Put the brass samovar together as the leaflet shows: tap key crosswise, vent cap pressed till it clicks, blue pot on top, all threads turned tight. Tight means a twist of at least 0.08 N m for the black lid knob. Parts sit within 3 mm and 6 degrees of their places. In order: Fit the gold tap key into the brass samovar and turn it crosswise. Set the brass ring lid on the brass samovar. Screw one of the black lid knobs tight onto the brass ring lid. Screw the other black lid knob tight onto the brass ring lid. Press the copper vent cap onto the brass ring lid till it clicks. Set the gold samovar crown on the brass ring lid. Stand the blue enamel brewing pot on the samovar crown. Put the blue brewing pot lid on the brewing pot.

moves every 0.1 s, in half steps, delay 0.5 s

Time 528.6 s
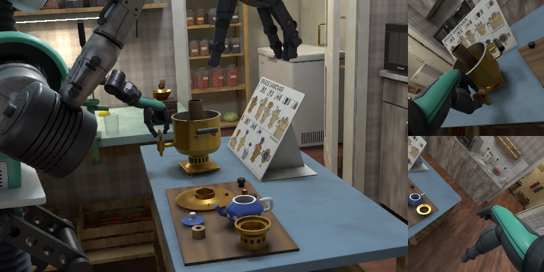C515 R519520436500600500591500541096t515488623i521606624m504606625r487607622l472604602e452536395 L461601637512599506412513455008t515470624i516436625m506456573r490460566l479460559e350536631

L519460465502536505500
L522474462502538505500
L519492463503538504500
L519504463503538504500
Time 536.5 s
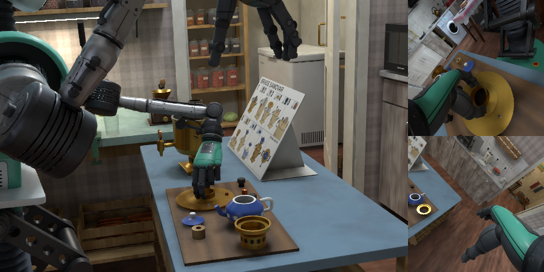C515 R519520436500600500591500541096t515488623i521606624m504606625r487607622l472604602e452536395 L496627572500600500527500596051t515487624i524420625m506420625r490460564l479461558e425564602

Ll500500498
L500492500r500499497l500500498e501492507
L500474500e497486514
L500454504500494500500r500499498l500499498e492484520
L500438513500482500500e481482533
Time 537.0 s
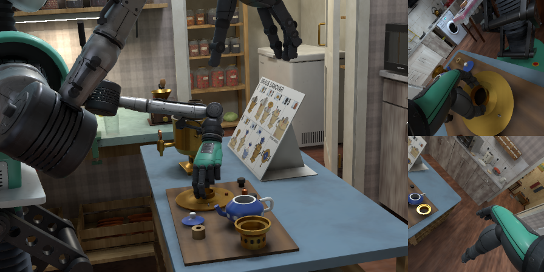C515 R519520436500600500591500541096t515488623i521606624m504606625r487607622l472604602e452536395 L496627572500600500527500596050t515486624i524421625m506420625r490460560l479460555e425564602

L499432524500472500500e471480543
L499432529500466500500r499499499l500499499
L499432531498462499500
L498432530500462500500
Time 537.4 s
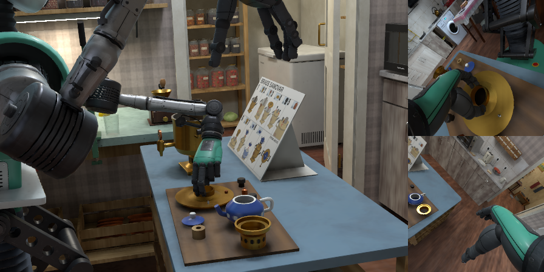C515 R519520436500600500591500541096t515488623i521606624m504606625r487607622l472604602e453536395 L496623572500600500525500597050t515486624i524421625m506420625r490459558l479460553e424561604

L498432530500462500500r500499499
L498432530500462500500
L498434530500462500500
L499436531500462500500e466472530
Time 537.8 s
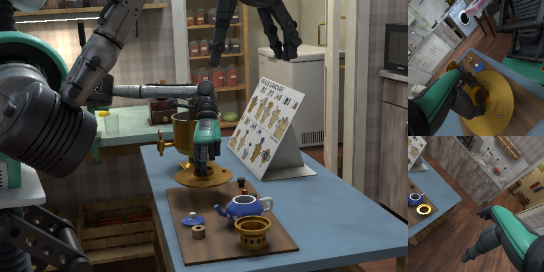C515 R519520436500600500591500541096t515488623i521606624m504606625r487607622l472604602e452536395 L496609578500600500501500600050t515486624i524421625m506420625r490458556l478459551e417558614

L498438530500462500500e467470528
L498444530500462500500e469474524
L498450530500462500500
L498456530500462500500
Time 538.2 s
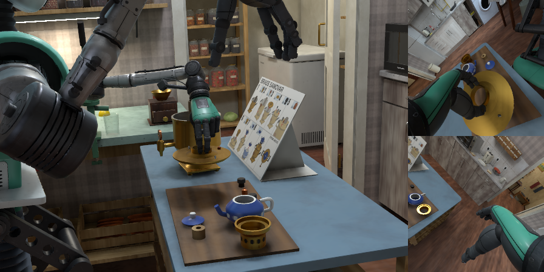C515 R519520436500600500591500541096t515488623i521606624m504606625r487607622l472604602e452536395 L495595584500600500473500596050t515486624i524421625m506420625r490458556l478459551e410553621

L498462530500462500500
L498470530500462500500
L498476530500464500500
L498478530501464498500
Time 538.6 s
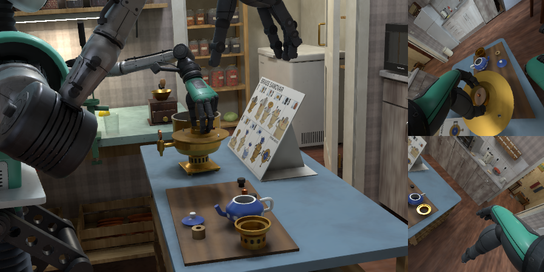C515 R519520436500600500591500541096t515488623i521606624m504606625r487607622l472604602e452536395 L495584590500600500447500585050t515486624i524421625m506420625r490457556l478459551e403548626

L498478530501462498500
L496478529500462500500
L497478528500462500500
L499478529500462500500
